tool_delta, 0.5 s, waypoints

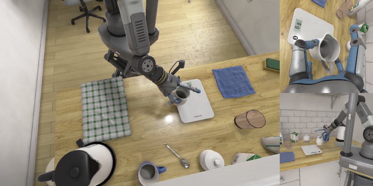R 169 524 207, 71 68 -18, -25 1 -97, 51, tips 0 -32 122, 76 0 122, 0 33 122, -76 0 122. Camera 670, 0 93 37, 100 0 0

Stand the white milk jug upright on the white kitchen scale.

R545477572485500514485t500534482i499500500m500454470r501500500
